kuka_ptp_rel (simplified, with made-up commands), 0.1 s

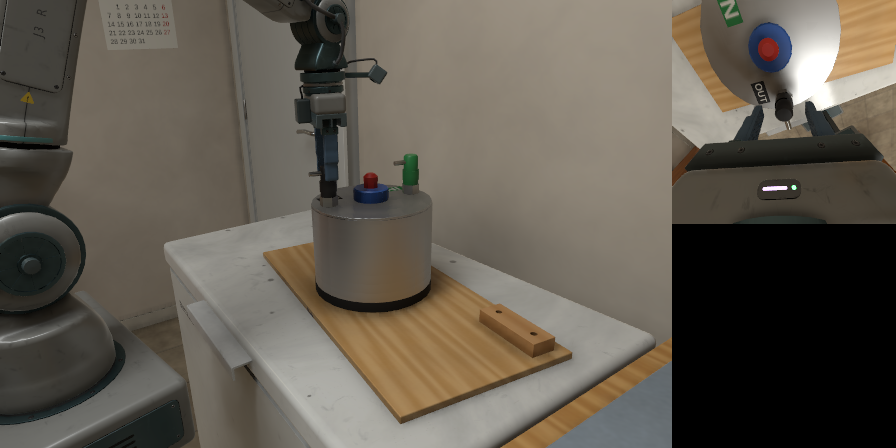R joints 0 12 -3 106 1 62 29, 504 -19 242, 0 0 -100, -53 -85 0, 60. Torso joints 533. Camera -22 -591 416, 65 69 -33, 72 -70 -4

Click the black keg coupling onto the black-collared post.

PTP_REL {A1 0.01, A2 -0.37, A3 -0.02, A4 -0.41, A5 -0.02, A6 0.76, A7 -0.01}
